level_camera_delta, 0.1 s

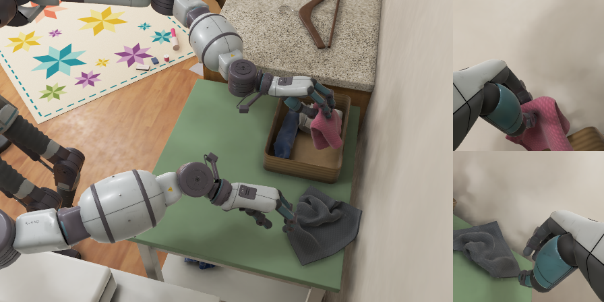R 120 966 591, 43 90 -10, 88 -44 -20, 30, tips 21 33 153, 30 83 155, 6 83 155. L 269 887 901, 73 65 -20, -63 76 17, 6, tips 22 -45 152, 30 -70 155, 6 -72 154. Camera 1079, 0 76 65, 100 1 0

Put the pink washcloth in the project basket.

R500500500500500500501t500500500i500499500m500500500 L523511494499500496494t502479492i499518493m501508496
